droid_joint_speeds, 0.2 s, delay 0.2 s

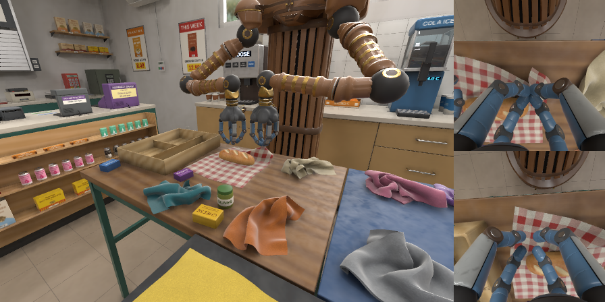R joints 63 57 -118 135 48 -96 36, 398 -151 63, 0 0 -100, 75 66 0, 25, tips 0 -23 178, 22 1 179, -1 22 179, -22 0 178. L joints 38 58 -110 129 53 -96 49, 403 26 78, 0 0 -100, -71 71 0, 5, tips 0 13 175, 10 0 173, 0 -11 174, -9 1 173. Torso joints 435. Base. Camera 1256 401 391, -77 -53 -36, -56 83 -2

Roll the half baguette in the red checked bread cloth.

[0.03, -0.03, -0.06, 0.00, -0.06, 0.00, 0.08, 0.81, 0.000, -0.013, 0.000, 0.013, 0.004, -0.001, 0.000, 0.013, -0.001, -0.011, 0.000, 0.000, 0.00, 0.00, 0.00, 0.00, 0.00, 0.00, 0.00, 1.00, 0.000, 0.000, 0.000, 0.000, 0.000, 0.000, 0.000, 0.000, 0.000, 0.000, 0.000, 0.000, 0.000, 0.000, 0.000, 0.00]
